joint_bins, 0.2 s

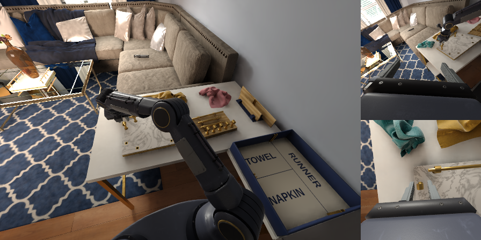R joints -28 71 10 44 -43 65 51, 650 98 92, 35 -3 -94, -8 -100 0, 34. L joints 38 -9 -17 95 53 77 58, 377 443 371, 81 -41 -42, -56 -73 -38, 110. Torso joints 415. Base. Head -19 47. Camera 47 -24 668, 64 -22 -74, -33 -94 0

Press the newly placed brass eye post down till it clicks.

128 128 128 127 128 129 128 80 128 128 128 128 128 128 128 255 128 128 128 128 128 128
